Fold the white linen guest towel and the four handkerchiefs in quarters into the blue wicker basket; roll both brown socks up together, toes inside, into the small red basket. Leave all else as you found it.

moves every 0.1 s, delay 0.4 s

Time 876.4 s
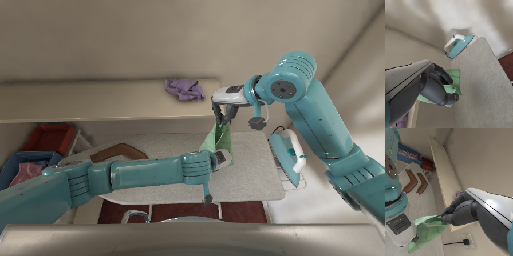C555 R525596325501600500426500567000t515541625i521549625m508548626e592589277 L523640311485595527413500451029t515475624i521431625m504431625e436594279 E500554

Lt500498500i500501500m500501500
Lt500495500i500505500m500505500
hold
Lt500495500i500505500m500505500
Lt500496500i500505500m500505500
Lt500496500i500505500m500505500
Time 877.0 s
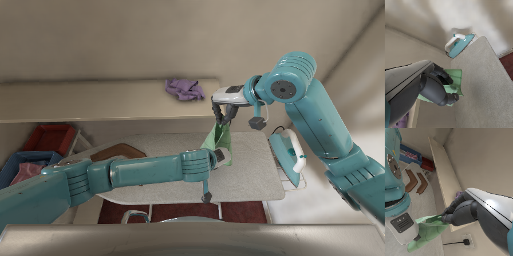C555 R525596325501600500426500567000t515541625i521549625m508548626e592589277 L522640312485595527413500451028t515474624i521432625m504432625e436594279 E500554

Lt500496500i500505500m500505500
Lt500496500i500505500m500505500
Lt500496500i500505500m500505500
Lt500495500i500506500m500505500
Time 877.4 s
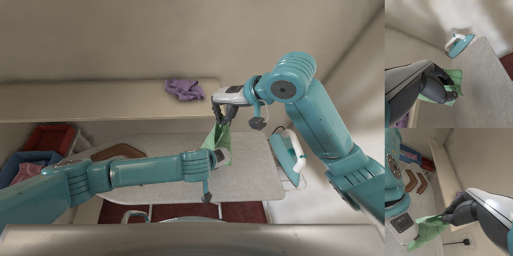C555 R525596325501600500426500567000t515541625i521549625m508548626e592589277 L522640312485595527413500451015t515469624i521438625m504438625e436594279 E500554

Lt500495500i500506500m500505500
Lt500495500i500506500m500505500
Lt500495500i500506499m500505500
Lt500493500i500506498m500505500
